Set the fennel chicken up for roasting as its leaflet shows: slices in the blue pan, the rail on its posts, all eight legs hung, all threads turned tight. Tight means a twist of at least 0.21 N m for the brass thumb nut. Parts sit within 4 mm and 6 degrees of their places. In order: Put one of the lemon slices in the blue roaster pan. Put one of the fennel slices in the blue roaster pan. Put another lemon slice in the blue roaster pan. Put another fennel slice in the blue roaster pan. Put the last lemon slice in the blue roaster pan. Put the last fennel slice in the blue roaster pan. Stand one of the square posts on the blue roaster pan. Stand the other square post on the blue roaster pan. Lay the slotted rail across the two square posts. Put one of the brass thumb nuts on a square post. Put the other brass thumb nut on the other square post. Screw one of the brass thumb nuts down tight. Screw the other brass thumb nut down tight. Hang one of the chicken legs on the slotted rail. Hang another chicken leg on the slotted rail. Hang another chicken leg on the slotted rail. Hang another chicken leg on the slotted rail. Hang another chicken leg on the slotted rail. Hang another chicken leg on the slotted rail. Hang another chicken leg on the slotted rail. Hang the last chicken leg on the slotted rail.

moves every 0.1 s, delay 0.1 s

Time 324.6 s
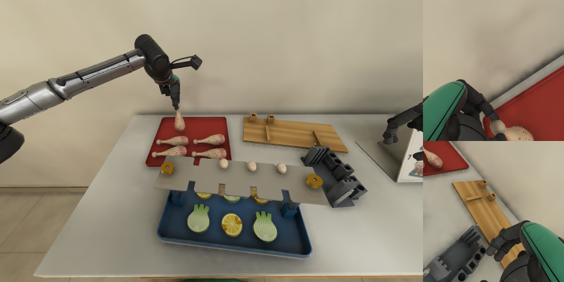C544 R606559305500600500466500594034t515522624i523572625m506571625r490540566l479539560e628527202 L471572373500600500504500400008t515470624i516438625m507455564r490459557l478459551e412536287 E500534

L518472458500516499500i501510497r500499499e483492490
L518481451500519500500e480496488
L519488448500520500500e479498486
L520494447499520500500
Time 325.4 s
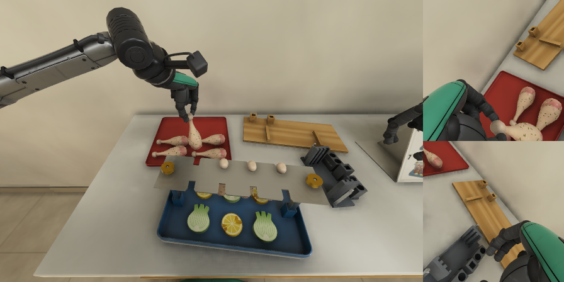C544 R606559305500600500466500594034t515522624i523572625m506571625r490540566l479539560e628527202 L488561334499600501456501410008t515470624i515438625m507455563r490458556l478458551e401533279 E500534

L518508451499519500500e492502493
L516507455499517499500e494502494
L509506463499511499500
L502506473
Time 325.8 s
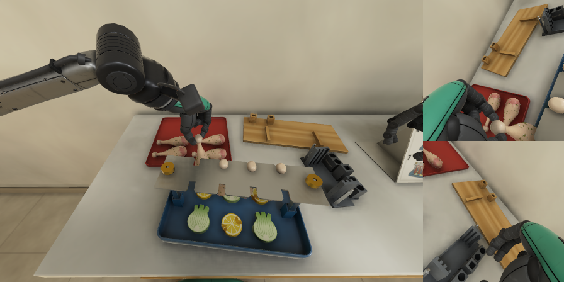C544 R606559305500600500466500594034t515522624i523572625m506571625r490540566l479539560e628527202 L495564315500600501435501424008t515470624i515438625m507455563r490458556l478458551e397534276 E500534

L499503486499501500500
hold
hold
hold
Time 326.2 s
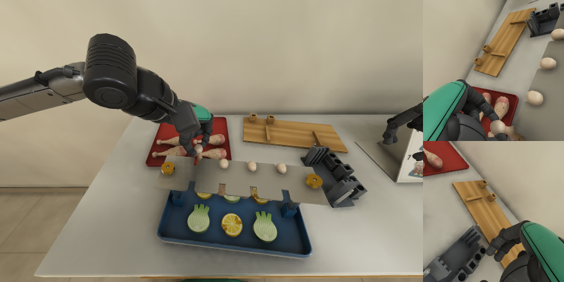C544 R606559305500600500466500594034t515522624i523572625m506571625r490540566l479539560e628527202 L494566310500600500433500426008t515470624i515438625m507455563r490458556l478458551e396535275 E500534

hold
L499500494
L498500488500499500500
L498500485
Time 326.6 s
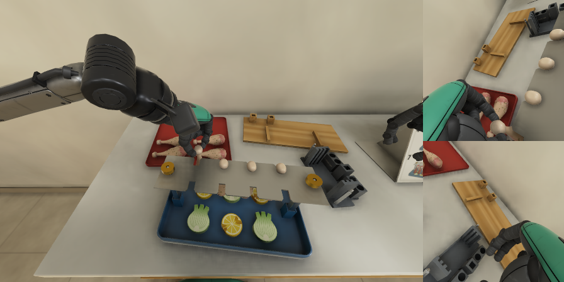C544 R606559305500600500466500594034t515522624i523572625m506571625r490540566l479539560e628527202 L494566309500600500433500426008t515470624i515438625m507455563r490458556l478458551e396535274 E500534

L499500485
L499501487
L499502491
L499502495
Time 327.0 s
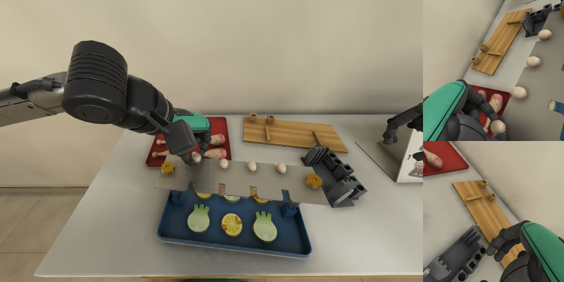C544 R606559305500600500466500594034t515522624i523572625m506571625r490540566l479539560e628527202 L494566303500600500434500425008t515470624i515438625m507455563r490458556l478458551e394535273 E500534

hold
hold
hold
Lt500495499i501505499
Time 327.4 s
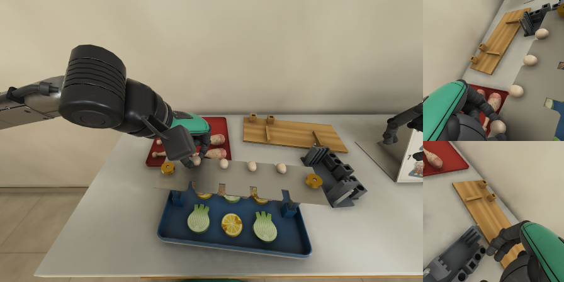C544 R606559305500600500466500594034t515522624i523572625m506571625r490540566l479539560e628527202 L494567302500600500434500425008t515470624i515438625m507455563r490458556l478458551e394535272 E500534

Lt499500500i500501500
Lt500501500i500499500
Lt500502500i500499500
Lt501502500i500498500
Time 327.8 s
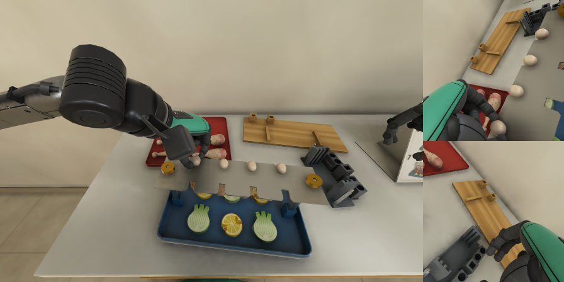C544 R606559305500600500466500594034t515522624i523572625m506571625r490540566l479539560e628527202 L494567302500600500434500425011t515472624i515436626m507455563r490458556l478458551e394535273 E500534

Lt501502500i500497500
Lt500506500i500493500m500502503r500500503l500501501
Lt500505500m500501506r500501504l501503503
Lm499502507r500503505l501502505
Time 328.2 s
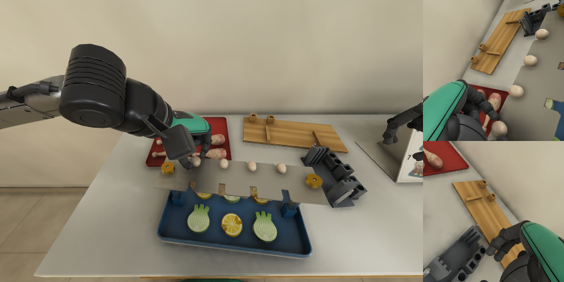C544 R606559305500600500466500594034t515522624i523572625m506571625r490540566l479539560e628527202 L494567302500600500434500425015t516474624i515433626m507456564r490458557l478459551e394535273 E500534

Lt500501500m499500506r500501505l500501503
L500494501m500500505r500500504l500500502
L499485502500499500500m500500502r500499503l500500502
L494484512500496500500t500502500i500498500m500500502r500500502
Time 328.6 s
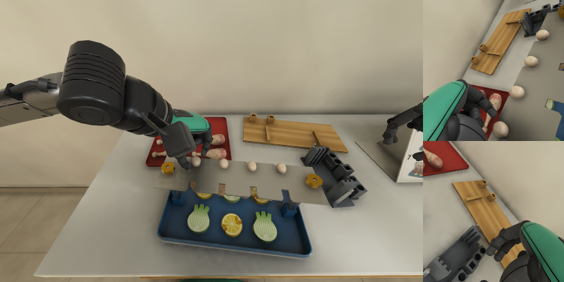C544 R606559305500600500466500594034t515522624i523572625m506571625r490540566l479539560e628527202 L494566302500600500434500425020t515478624i515428626m506457572r490460563l478461556e394535273 E500534

L486494528500490500500m500499501r500500502l501500502
L479505543500485500500t500501500
L477511548500483500500l500500502e498502498
L477512549500483500500
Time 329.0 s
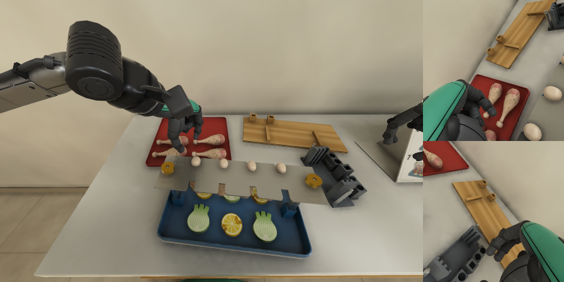C544 R606559305500600500466500594034t515522624i523572625m506571625r490540566l479539560e628527202 L487564315500600500446500416023t515479624i515426626m506456574r490459566l479461558e393534272 E500534

L477511549500482500500l500500501
L477511548500482500500
L477511548501482500500
L478512545501481500500
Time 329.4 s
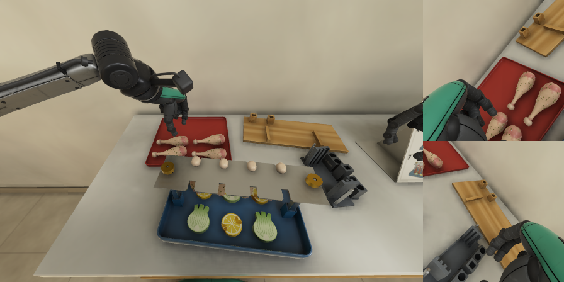C544 R606559305500600500466500594034t515522624i523572625m506571625r490540566l479539560e628527202 L479568332500600499466499406023t515479624i515426626m506456574r490459566l478461560e394535273 E500534

L481513539501479500500e511501510
L486512530501478501500
L491509521501480501500
L495507512500486500500
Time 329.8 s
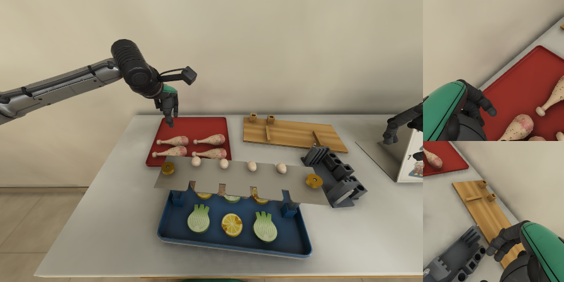C544 R606559305500600500466500594034t515522624i523572625m506571625r490540566l479539560e628527202 L471573349500600499497499400023t515479624i515426626m506456574r490459566l479461560e398537277 E500534

hold
L499501501501498500500
hold
hold
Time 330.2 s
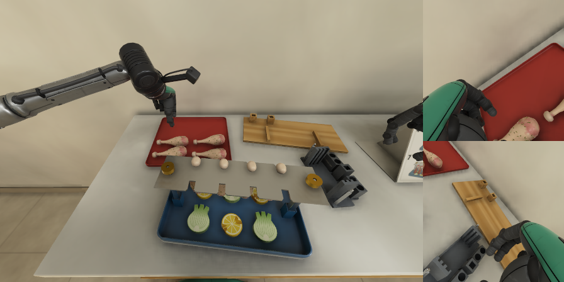C544 R606559305500600500466500594034t515522624i523572625m506571625r490540566l479539560e628527202 L470575352500600500506500400023t515479624i515426626m506456574r490459566l479461560e401537279 E500534

B496501500
B484502500
B468504500
B455505500
